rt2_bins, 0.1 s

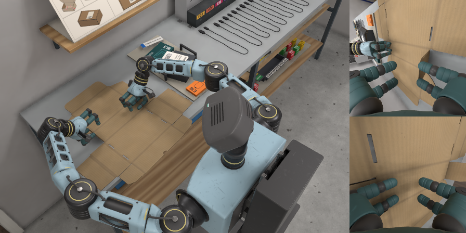R 619 -90 11, 0 56 -83, -2 83 56, 35, tips 19 -25 110, 19 26 111, -19 26 111, -19 -25 110. L 614 100 86, 1 -73 -68, -1 68 -73, 35, tips 19 25 109, 19 -26 111, -19 -26 111, -19 25 110. Base. Camera -169 466 1122, 43 -46 -78, -76 -65 -3

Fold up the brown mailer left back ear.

0 128 128 128 128 128 128 162 128 128 128 128 128 128 128 128 128 128 128 128 128 117 123 135 129 128 170 128 128 128 128 128 128 128 128 128 128 128 128 128 128 128
